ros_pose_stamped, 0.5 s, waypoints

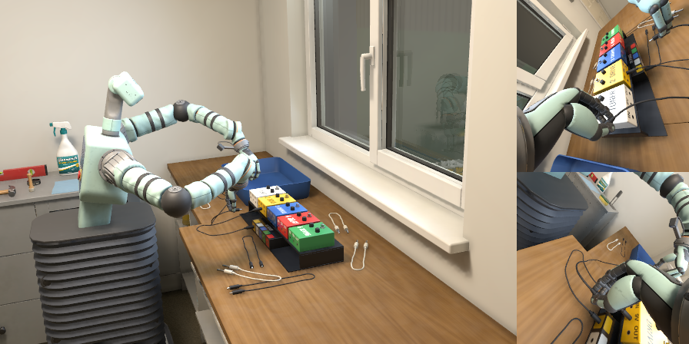R 460 -271 115, 0 1 -100, -5 100 1, 5, tips 13 30 104, 20 47 105, 6 48 105. L 596 -58 153, -1 0 -100, -54 84 1, 5, tips 13 -30 104, 21 -46 105, 5 -48 105. Base. Camera 7 -2089 804, 28 92 -29, 95 -31 -5
right_pose: {position: {x: 0.4597, y: -0.2706, z: 0.1154}, orientation: {x: -0.023, y: 1.000, z: 0.006, w: 0.001}}
right_gripper: {position: 0.0048}
right_thumb: {thumb_x: 0.0128, thumb_y: 0.0297, thumb_z: 0.1043}
right_index: {index_x: 0.0201, index_y: 0.0466, index_z: 0.1052}
right_middle: {middle_x: 0.0058, middle_y: 0.0475, middle_z: 0.1052}
left_pose: {position: {x: 0.5965, y: -0.0584, z: 0.1533}, orientation: {x: 0.284, y: -0.959, z: -0.002, w: 0.003}}
left_gripper: {position: 0.0049}
left_thumb: {thumb_x: 0.0128, thumb_y: -0.0297, thumb_z: 0.1040}
left_index: {index_x: 0.0208, index_y: -0.0464, index_z: 0.1055}
left_middle: {middle_x: 0.0051, middle_y: -0.0481, middle_z: 0.1053}
base: {forward: 0.0000, left: 0.0000, turn_left: 0.000}

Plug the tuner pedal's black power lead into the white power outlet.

right_pose: {position: {x: 0.4900, y: -0.2940, z: 0.0366}, orientation: {x: -0.019, y: 1.000, z: 0.004, w: 0.004}}
right_gripper: {position: 0.0000}
right_thumb: {thumb_x: 0.0146, thumb_y: 0.0485, thumb_z: 0.0966}
right_index: {index_x: 0.0181, index_y: 0.0379, index_z: 0.1015}
right_middle: {middle_x: 0.0047, middle_y: 0.0366, middle_z: 0.0992}
left_pose: {position: {x: 0.5976, y: -0.0601, z: 0.1532}, orientation: {x: 0.284, y: -0.959, z: 0.001, w: 0.001}}
left_gripper: {position: 0.0000}
left_thumb: {thumb_x: 0.0147, thumb_y: -0.0484, thumb_z: 0.0964}
left_index: {index_x: 0.0179, index_y: -0.0382, index_z: 0.1015}
left_middle: {middle_x: 0.0043, middle_y: -0.0395, middle_z: 0.1005}
base: {forward: 0.0000, left: 0.0001, turn_left: 0.000}
